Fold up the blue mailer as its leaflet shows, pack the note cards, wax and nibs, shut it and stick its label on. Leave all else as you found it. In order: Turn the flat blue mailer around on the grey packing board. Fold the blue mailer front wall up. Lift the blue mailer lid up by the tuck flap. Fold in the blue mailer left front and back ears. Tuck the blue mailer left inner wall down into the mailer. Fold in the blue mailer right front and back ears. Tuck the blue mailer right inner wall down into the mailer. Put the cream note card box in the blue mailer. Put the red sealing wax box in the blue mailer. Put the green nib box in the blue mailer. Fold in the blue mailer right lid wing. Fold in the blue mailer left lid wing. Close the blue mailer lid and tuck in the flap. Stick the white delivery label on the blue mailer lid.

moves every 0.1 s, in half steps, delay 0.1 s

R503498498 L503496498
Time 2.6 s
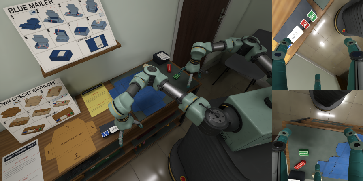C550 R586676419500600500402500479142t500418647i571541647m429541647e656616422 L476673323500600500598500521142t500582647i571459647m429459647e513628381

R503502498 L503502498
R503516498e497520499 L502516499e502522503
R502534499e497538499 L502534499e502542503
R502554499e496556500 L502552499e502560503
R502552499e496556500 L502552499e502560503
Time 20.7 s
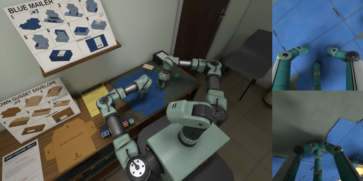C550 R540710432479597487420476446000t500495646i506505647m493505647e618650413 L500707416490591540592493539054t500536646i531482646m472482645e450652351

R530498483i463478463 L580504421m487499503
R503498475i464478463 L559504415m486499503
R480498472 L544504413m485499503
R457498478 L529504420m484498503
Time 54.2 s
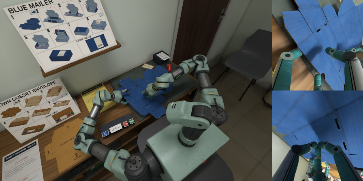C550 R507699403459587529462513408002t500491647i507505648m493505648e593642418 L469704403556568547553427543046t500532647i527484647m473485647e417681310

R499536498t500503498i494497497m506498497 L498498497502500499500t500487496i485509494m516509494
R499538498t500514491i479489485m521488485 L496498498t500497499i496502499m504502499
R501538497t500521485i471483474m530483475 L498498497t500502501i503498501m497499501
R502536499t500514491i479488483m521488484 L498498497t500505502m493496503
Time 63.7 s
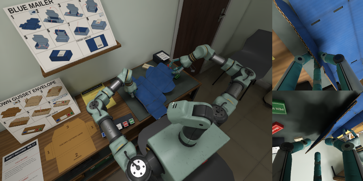C550 R560674443431571511434443451041t500473646i526515646m476514647e652649390 L482703408511599508578486561000t500508645i504496646m495496646e438650343

R468518499t500505500i496497500m504498500
R480510498t500505500i496497500m504498500
R489506498t500505500i496498500m504497500
Rt500505500i496498500m504497500
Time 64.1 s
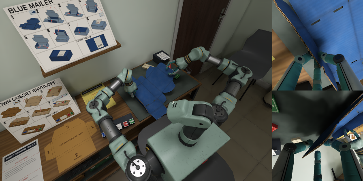C550 R554678444431571511434443451029t500479646i521512646m480512647e649648393 L482703408511599508578486561000t500508645i504496646m495496646e438649343

Rt500505500i496498500m504497500
R499498498t500505500i496498500m505498500
Rt500505500i496498500m505498500
R502498499t500505500i496498500m505498500
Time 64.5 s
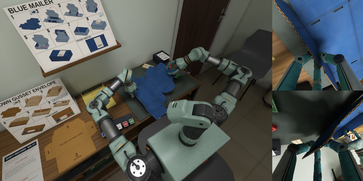C550 R554678444431571511434443451018t500485646i516510647m485509647e649648393 L482703408511599508578486561000t500508645i504496646m495496646e438649343

Rt500505500i496497500m505497500
Rt500503500i496497500m505497500
R497492495501500497500t500499500i495496500m505497500
R475468480509500485500i495496499m505497499
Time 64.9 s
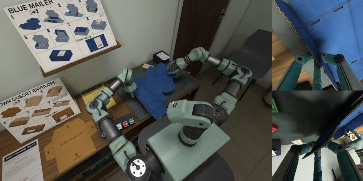C550 R554678444431571511434443451009t500489647i513509647m491506647e649649393 L482703408511599508578486561000t500508645i504496646m495496646e438649343

R450438463519500471500i494496499m505497499
R428418446531500459500i495496499
R417418441533500451500i495497500e402424565
R411426438526498443500t500503499i498498499e368396568
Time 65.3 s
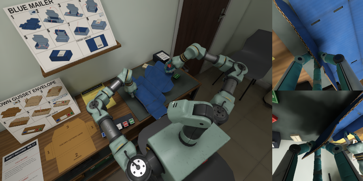C550 R546669438444580520425462445004t500486647i508505647m494503647e643644398 L482703408511599508578486561000t500508645i504496646m495496646e438649343

R407436436517496437500t500515493i484490489m516491489e335372561
R403446434509496432500t500526484i471483474m529484475
R400458429508498431500t500532477i465479463m536480462
R399470427510502434500
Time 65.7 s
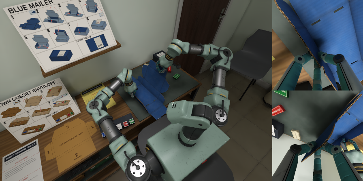C550 R531659428476593529419498441000t500489647i505504646m495502646e617624409 L481703408511599508578486561000t500508645i504496646m495495646e438650343

R402478428513504442500i466480465 L501494497
R432466449511504462500m535480463 L507474500502504499500
R467450474505500482500 L515452505
R499434503501488494500 L521432503501494502500
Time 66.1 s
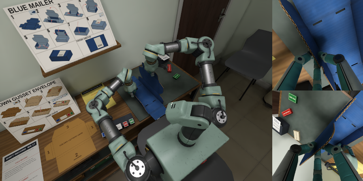C550 R516654417507593536422527444000t500490646i505504645m495503646e584604406 L482702408512599508579486560000t500508645i505496646m495495646e438649343

R511436521499474498500 L527432497499476503500
R512454533500460500500 L527450490501460502500e513482509
R507476541500452500500 L528474484500452500500
R503494546500444500500 L532492484502444499500
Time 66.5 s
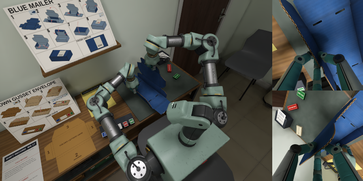C550 R518644421501593536432527432000t500490646i505503645m495502646e585599402 L486691408509599510570486570000t500508645i505496646m495495646e440642345

R500498548500440500500 L538498485500440500500
R500498548500436500500 L546498487500436500500
R499496546502434499500 L552496488500434500500
R496498545502432499500 L556496491500432500500
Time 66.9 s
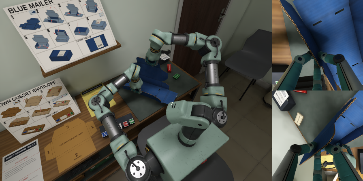C550 R517644430488593533462527412000t500490646i505503645m495502646e592603404 L493691406505599513540486591000t500508645i505496646m495495646e443644346

R492498543502432499500 L557498492500430500500
R490498540502434499500 L558498498500432500500e552516529
R488498536503436501500 L558498501500434500500
R488498529503440501500 L555496505500440500500
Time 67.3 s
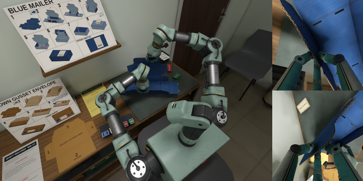C550 R516644438476593526500527404000t500490646i505503645m495503646e596607407 L503691406500599514500486599000t500508645i505496646m495495646e450645351

R486500523501444502500 L552500507500444500500
R489520516502452499500 L546520509500452500500
R489542512502460499500 L538542507500460500500
R493562507502474499500 L522560505501474502500e525534510
